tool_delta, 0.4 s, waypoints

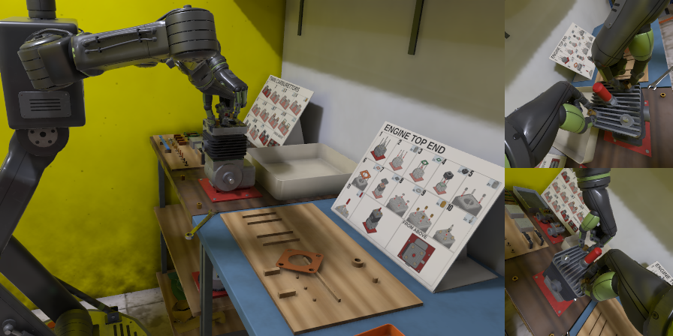R -90 319 1240, 2 99 10, 69 -9 72, 1, tips 16 35 124, 16 59 125, 6 44 73, -10 40 64, -21 39 58. L -50 319 1332, 3 100 -8, -84 7 54, 2, tips 15 -35 124, 16 -60 126, 6 -44 74, -10 -40 65, -21 -40 59. Base. Camera 559, 2 35 94, 100 -4 0

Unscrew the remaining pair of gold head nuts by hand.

R499499500497507448499t501512497i502489497m500500496r500500497l501501496 L500500500503495443498t502489496i502513495m500500496r500500495l501499496 B500500500
